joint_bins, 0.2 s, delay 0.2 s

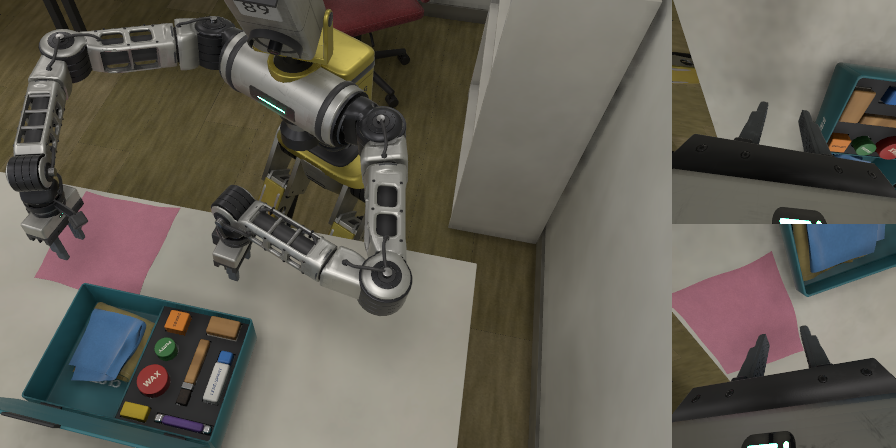R joints 100 36 -102 81 -83 82 -66, 532 -194 147, 7 2 -100, 94 35 7, 44. L joints 82 40 -81 125 86 -90 13, 345 97 125, 3 -10 -99, 95 33 -1, 44. Torso joints 330. Base. Camera 688 625 1132, -44 -36 -82, -62 78 0

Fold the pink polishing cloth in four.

127 138 127 128 128 131 111 102 132 102 121 106 127 129 138 102 128 128 128 128
